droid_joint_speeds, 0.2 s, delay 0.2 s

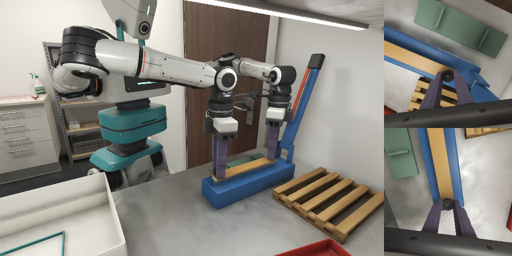R joints 105 17 -110 79 -73 78 10, 517 -70 104, 1 0 -100, 74 -67 0, 25. L joints 100 13 -110 51 -71 83 -137, 608 134 104, 0 0 -100, -14 99 0, 26. Torso joints 374. Base. Camera 759 -511 398, -58 75 -31, 79 61 -1

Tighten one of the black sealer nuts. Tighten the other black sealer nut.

[-0.12, 0.03, 0.18, -0.02, -0.14, 0.12, -1.93, 0.72, 0.09, -0.05, -0.26, -0.03, 0.24, -0.10, 1.90, 0.70, -0.001, 0.000, 0.000, 0.00]
